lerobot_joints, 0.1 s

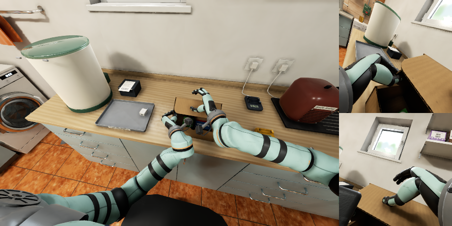R joints 55 44 -65 118 140 59 -83, 512 10 220, 57 63 -53, 68 0 73, 51, tips 15 8 104, 18 71 105, 3 71 105. L joints 17 -2 -35 103 -38 -95 172, 510 99 127, 96 -13 -25, -13 -99 0, 0, tips 12 -31 104, 18 -41 105, 4 -42 105. Torso joints 300. Base. Head 13 43. Camera 109 18 568, 66 16 -74, 22 -97 -2
{"right_j1.pos": 55.1, "right_j2.pos": 43.6, "right_j3.pos": -64.6, "right_j4.pos": 118.2, "right_j5.pos": 139.6, "right_j6.pos": 59.0, "right_j7.pos": -83.4, "right_grip.pos": 63, "right_thumb_x.pos": 15.0, "right_thumb_y.pos": 7.7, "right_thumb_z.pos": 104.1, "right_index_x.pos": 17.6, "right_index_y.pos": 71.5, "right_index_z.pos": 105.3, "right_middle_x.pos": 3.2, "right_middle_y.pos": 71.4, "right_middle_z.pos": 105.3, "left_j1.pos": 16.7, "left_j2.pos": -2.1, "left_j3.pos": -35.2, "left_j4.pos": 103.4, "left_j5.pos": -37.9, "left_j6.pos": -94.7, "left_j7.pos": 172.4, "left_grip.pos": 0, "left_thumb_x.pos": 12.3, "left_thumb_y.pos": -31.2, "left_thumb_z.pos": 104.2, "left_index_x.pos": 17.6, "left_index_y.pos": -41.1, "left_index_z.pos": 105.2, "left_middle_x.pos": 3.9, "left_middle_y.pos": -42.4, "left_middle_z.pos": 105.2, "t1.pos": 300.0, "forward.pos": 0.0, "left.pos": 0.0, "turn_left.pos": 0.0, "pan.pos": 12.9, "tilt.pos": 43.4}

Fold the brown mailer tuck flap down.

{"right_j1.pos": 61.4, "right_j2.pos": 43.7, "right_j3.pos": -66.9, "right_j4.pos": 118.5, "right_j5.pos": 151.6, "right_j6.pos": 67.9, "right_j7.pos": -90.4, "right_grip.pos": 71, "right_thumb_x.pos": 9.8, "right_thumb_y.pos": 1.9, "right_thumb_z.pos": 104.2, "right_index_x.pos": 17.7, "right_index_y.pos": 71.9, "right_index_z.pos": 105.2, "right_middle_x.pos": 3.2, "right_middle_y.pos": 71.5, "right_middle_z.pos": 105.3, "left_j1.pos": 16.6, "left_j2.pos": -2.0, "left_j3.pos": -35.2, "left_j4.pos": 103.6, "left_j5.pos": -37.9, "left_j6.pos": -94.7, "left_j7.pos": 172.4, "left_grip.pos": 0, "left_thumb_x.pos": 18.3, "left_thumb_y.pos": -51.7, "left_thumb_z.pos": 95.9, "left_index_x.pos": 15.7, "left_index_y.pos": -23.2, "left_index_z.pos": 96.5, "left_middle_x.pos": 3.3, "left_middle_y.pos": -39.7, "left_middle_z.pos": 103.7, "t1.pos": 299.9, "forward.pos": 0.0, "left.pos": 0.0, "turn_left.pos": 0.0, "pan.pos": 12.9, "tilt.pos": 43.4}
